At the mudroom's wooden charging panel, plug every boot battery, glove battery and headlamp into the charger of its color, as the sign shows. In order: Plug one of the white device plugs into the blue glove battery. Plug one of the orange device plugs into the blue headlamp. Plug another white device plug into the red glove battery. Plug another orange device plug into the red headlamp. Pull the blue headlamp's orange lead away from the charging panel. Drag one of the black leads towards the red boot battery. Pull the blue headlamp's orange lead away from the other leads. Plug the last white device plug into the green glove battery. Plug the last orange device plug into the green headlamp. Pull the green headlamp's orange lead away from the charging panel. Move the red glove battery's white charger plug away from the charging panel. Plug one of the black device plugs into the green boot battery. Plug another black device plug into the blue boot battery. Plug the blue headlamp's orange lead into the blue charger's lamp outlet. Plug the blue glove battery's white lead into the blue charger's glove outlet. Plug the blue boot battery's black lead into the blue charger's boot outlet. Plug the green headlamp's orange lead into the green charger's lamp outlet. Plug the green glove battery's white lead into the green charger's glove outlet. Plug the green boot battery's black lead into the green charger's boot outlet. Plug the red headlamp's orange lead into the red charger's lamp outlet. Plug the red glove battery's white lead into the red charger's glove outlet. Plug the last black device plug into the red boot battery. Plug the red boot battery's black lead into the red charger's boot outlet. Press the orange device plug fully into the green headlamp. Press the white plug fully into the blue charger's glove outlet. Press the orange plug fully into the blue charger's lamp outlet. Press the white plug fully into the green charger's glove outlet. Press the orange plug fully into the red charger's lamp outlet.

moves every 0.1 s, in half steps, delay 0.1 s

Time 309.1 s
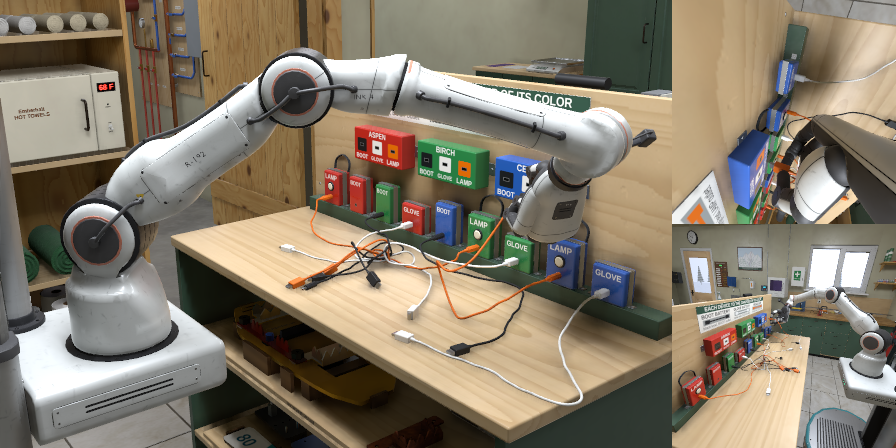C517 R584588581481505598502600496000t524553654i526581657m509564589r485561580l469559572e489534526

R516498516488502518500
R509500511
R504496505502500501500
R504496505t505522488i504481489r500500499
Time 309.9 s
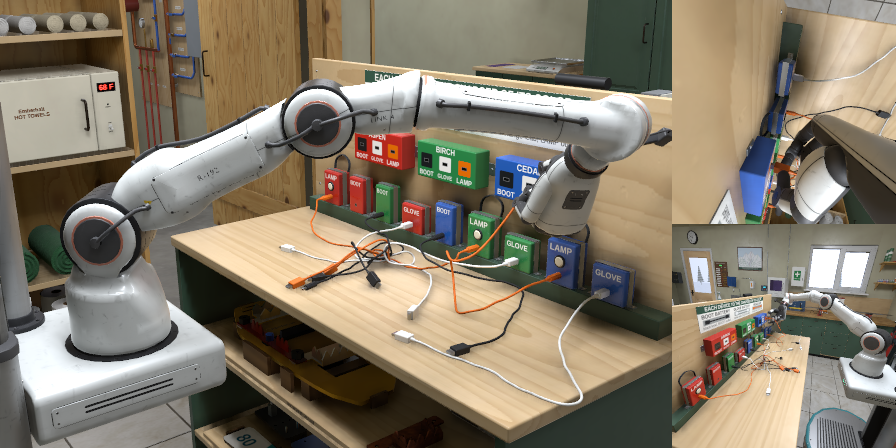C517 R588588584481508598491599490000t524553654i526581657m509565587r486562578l468560570e495544528

Rt505517491i503484492r500500501
Rt505520489i503482490l501499501
Rt505523487i504479487
R498498506t507529482i506473482
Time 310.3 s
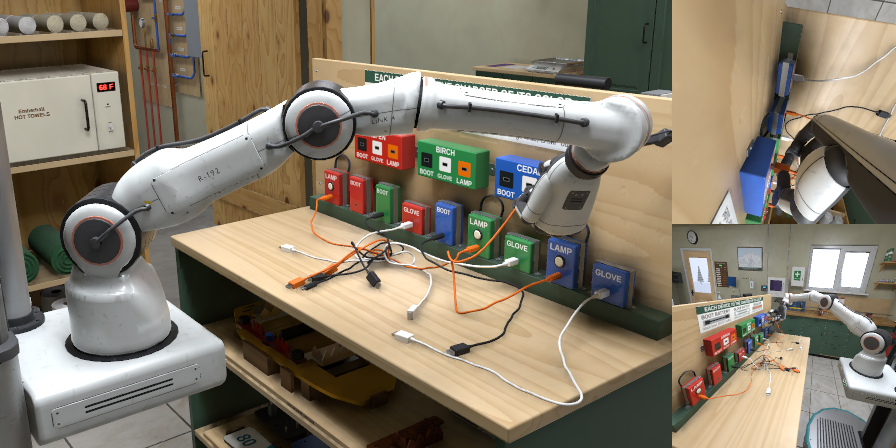C517 R588588584481508598491599490000t524553654i526581657m509565589r486562579l468560572e495544528

R502498508499500502500
R503496509498500503500t507530481i506471481
R505496511498498503500
R505496511499498502500
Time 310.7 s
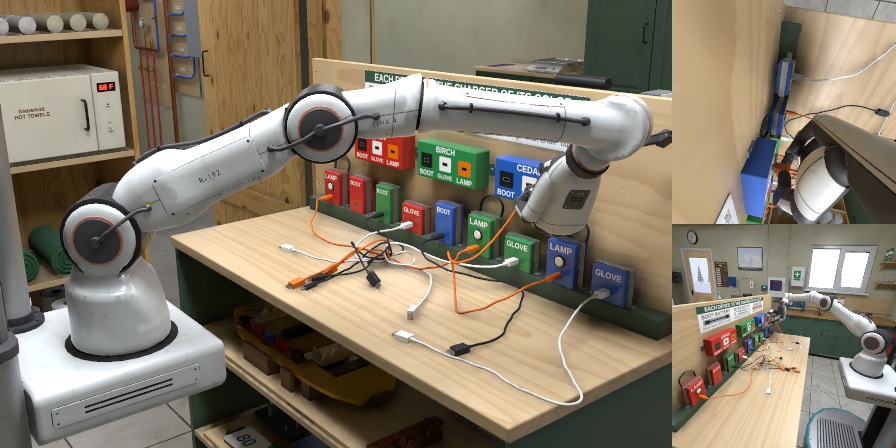C517 R589588584481509598489599489000t523555653i526581657m509565589r486562579l468560572e496546528

R507496512t506529483i506470479
R507496512
R508496513
R507496514500498500500
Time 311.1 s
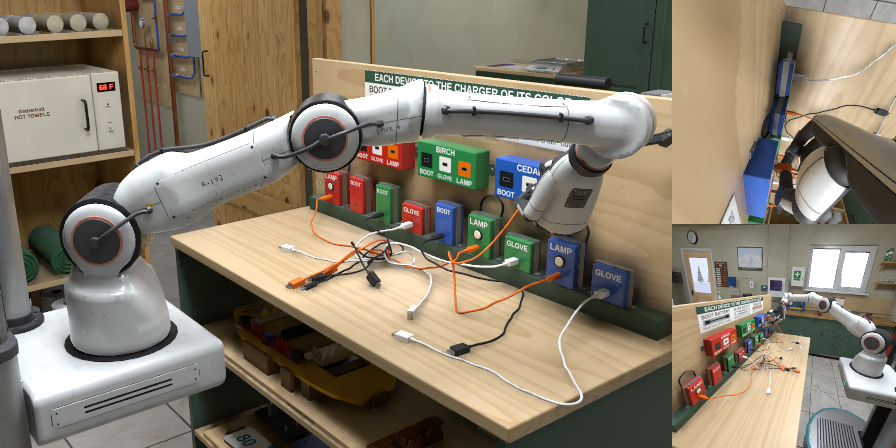C517 R590588585482509598488599488000t520556652i526582657m509565589r486562579l468560572e497549529

R507496514
R505498513
hold
R501496503501500498500
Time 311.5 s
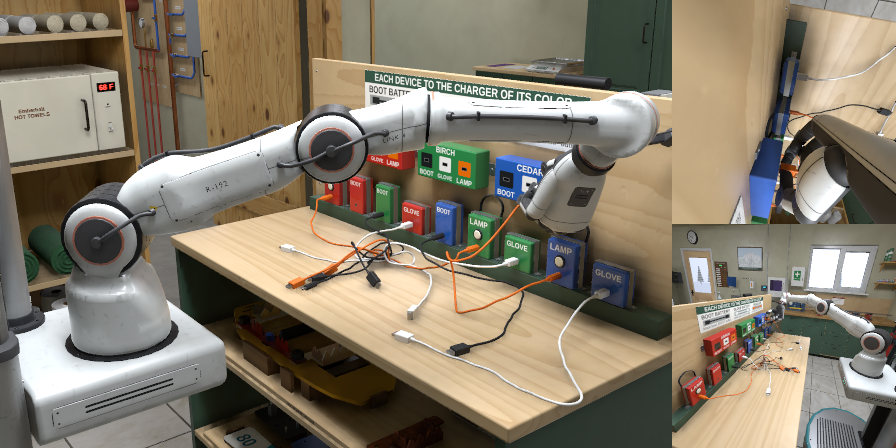C517 R591588587481509598488599488000t520555653i526581657m509565589r486562579l468560572e499553529

hold
hold
hold
R499496502
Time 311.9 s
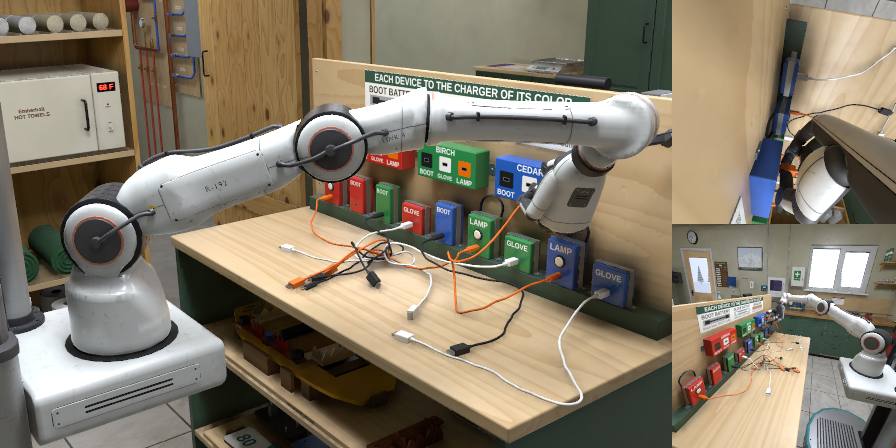C517 R591588587481509598487599489000t520555653i526581657m509565589r486562579l468560572e498552529

R498496499t506522488i504476485
Rt502508497i501491496
Rt500499500i499500500
Rt500499500i500501500
